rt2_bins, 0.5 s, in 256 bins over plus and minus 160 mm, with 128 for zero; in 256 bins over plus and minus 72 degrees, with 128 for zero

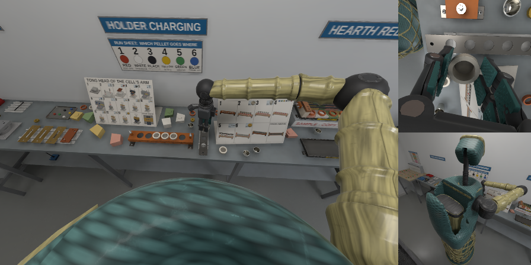R 615 101 1016, -1 -1 -100, 100 -9 -1, 44. Base. Camera 122 16 1636, 57 14 -81, 23 -97 0

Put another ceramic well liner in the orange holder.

0 110 204 113 128 128 144 164 128 128 128
